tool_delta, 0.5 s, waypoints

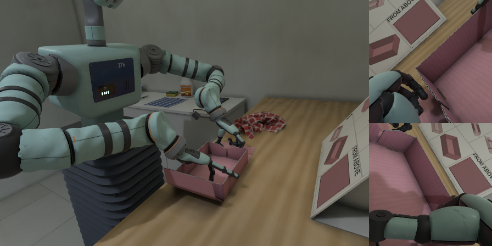R 22 353 489, 8 100 -3, 99 -8 -8, 81, tips 82 -19 65, 18 56 105, 5 130 84. L 127 354 663, -6 99 -12, -81 2 58, 30, tips 13 -10 91, 13 -68 91, 5 -37 62. Base. Camera 376, -3 34 94, 100 8 0

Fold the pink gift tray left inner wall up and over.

R500498507502499499500t497499504i500500500m505492509 L481500484506498539500t500500500i500500500m500501500 B500500500
